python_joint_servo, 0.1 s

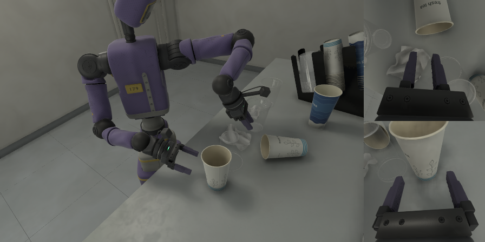R joints 32 6 -47 92 -132 35 -26, 394 150 861, 41 86 -30, 90 -43 1, 68. L joints -31 103 25 124 -116 90 107, 304 369 910, 9 51 -86, 90 -41 -14, 23. Torso joints 309. Camera 868 126 1385, -80 2 -60, 10 99 -11
right.servo_j([0.558, 0.098, -0.829, 1.611, -2.309, 0.615, -0.448])
right.gripper.move(0.068)
left.servo_j([-0.538, 1.790, 0.439, 2.164, -2.016, 1.579, 1.874])
left.gripper.move(0.023)
torso.move(0.309)

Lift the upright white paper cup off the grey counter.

right.servo_j([0.581, 0.045, -0.895, 1.401, -2.206, 0.471, -0.578])
left.servo_j([-0.607, 1.749, 0.377, 2.108, -2.133, 1.517, 1.950])
